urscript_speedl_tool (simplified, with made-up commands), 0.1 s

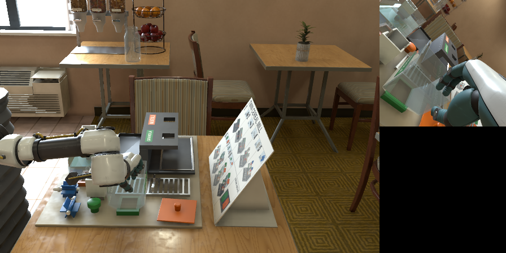R -157 599 909, 22 90 37, -9 -35 93, 27, tips 15 27 124, 24 70 126, 6 67 125, -10 40 66, -21 40 58. Base. Camera 1516, 1 42 91, 100 -2 0

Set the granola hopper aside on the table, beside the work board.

speedl(in_tool([0.009, 0.035, -0.024, 0.02, 0.03, -0.04]), a=5)
rq_move(193)
set_thumb([0.000, 0.037, -0.005])
set_index([0.001, -0.026, -0.010])
set_middle([0.000, 0.000, 0.000])
set_ring([0.000, 0.000, 0.000])
set_little([-0.001, -0.010, 0.003])
set_base([0.000, 0.000, 0.00])
